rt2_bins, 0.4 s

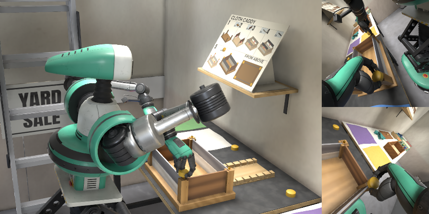R 315 -111 959, 0 0 -100, 44 -90 0, 28, tips 15 26 124, 24 70 125, 7 69 124, -10 43 56, -22 42 51. L 318 210 960, 0 0 -100, -17 99 0, 29, tips 14 -25 124, 24 -69 125, 7 -70 125, -10 -43 56, -22 -42 51. Base. Camera -269 -1227 1660, 38 86 -34, 92 -40 2

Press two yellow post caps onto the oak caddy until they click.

0 128 128 128 128 128 128 219 128 128 128 128 128 128 128 128 128 128 128 128 128 128 128 128 128 126 128 128 128 218 128 128 128 128 128 128 128 128 128 128 128 128 128 128 128 128 128 128
